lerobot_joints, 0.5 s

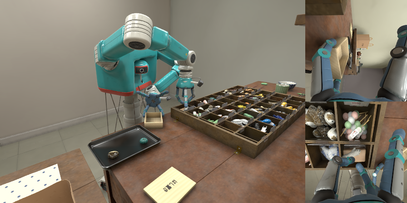R joints 104 52 -100 109 100 -71 -126, 437 -176 80, 2 -8 -100, -94 -33 0, 8, tips 0 -13 121, 94 0 110, 0 8 120, -95 0 109. L joints 86 -5 -107 96 -32 -62 -14, 305 -263 68, 44 -90 -4, 65 28 71, 126, tips 0 98 105, 66 0 124, 0 -66 124, -102 0 102. Torso joints 372. Camera 625 -924 373, -41 84 -35, 90 43 -3
{"right_j1.pos": 103.8, "right_j2.pos": 52.0, "right_j3.pos": -100.4, "right_j4.pos": 108.7, "right_j5.pos": 99.7, "right_j6.pos": -70.7, "right_j7.pos": -125.9, "right_grip.pos": 6, "right_thumb_x.pos": 0.0, "right_thumb_y.pos": -13.1, "right_thumb_z.pos": 121.3, "right_index_x.pos": 94.4, "right_index_y.pos": 0.0, "right_index_z.pos": 110.3, "right_middle_x.pos": 0.0, "right_middle_y.pos": 8.1, "right_middle_z.pos": 120.2, "right_ring_x.pos": -95.4, "right_ring_y.pos": 0.0, "right_ring_z.pos": 109.3, "left_j1.pos": 85.7, "left_j2.pos": -4.5, "left_j3.pos": -107.3, "left_j4.pos": 95.6, "left_j5.pos": -31.7, "left_j6.pos": -62.5, "left_j7.pos": -14.0, "left_grip.pos": 100, "left_thumb_x.pos": 0.0, "left_thumb_y.pos": 98.3, "left_thumb_z.pos": 105.3, "left_index_x.pos": 65.9, "left_index_y.pos": 0.0, "left_index_z.pos": 124.0, "left_middle_x.pos": 0.0, "left_middle_y.pos": -65.9, "left_middle_z.pos": 124.1, "left_ring_x.pos": -102.4, "left_ring_y.pos": 0.0, "left_ring_z.pos": 102.1, "t1.pos": 372.3}

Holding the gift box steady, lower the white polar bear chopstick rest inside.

{"right_j1.pos": 103.2, "right_j2.pos": 50.8, "right_j3.pos": -100.1, "right_j4.pos": 106.3, "right_j5.pos": 100.2, "right_j6.pos": -70.5, "right_j7.pos": -125.7, "right_grip.pos": 11, "right_thumb_x.pos": 0.0, "right_thumb_y.pos": -13.5, "right_thumb_z.pos": 122.9, "right_index_x.pos": 95.8, "right_index_y.pos": 0.0, "right_index_z.pos": 109.3, "right_middle_x.pos": 0.0, "right_middle_y.pos": 14.1, "right_middle_z.pos": 123.2, "right_ring_x.pos": -95.9, "right_ring_y.pos": 0.0, "right_ring_z.pos": 108.5, "left_j1.pos": 85.7, "left_j2.pos": -4.5, "left_j3.pos": -107.4, "left_j4.pos": 95.5, "left_j5.pos": -31.8, "left_j6.pos": -62.5, "left_j7.pos": -14.0, "left_grip.pos": 100, "left_thumb_x.pos": 0.0, "left_thumb_y.pos": 98.1, "left_thumb_z.pos": 105.5, "left_index_x.pos": 62.0, "left_index_y.pos": 0.0, "left_index_z.pos": 125.0, "left_middle_x.pos": 0.0, "left_middle_y.pos": -62.4, "left_middle_z.pos": 125.0, "left_ring_x.pos": -102.7, "left_ring_y.pos": 0.0, "left_ring_z.pos": 102.1, "t1.pos": 372.3}
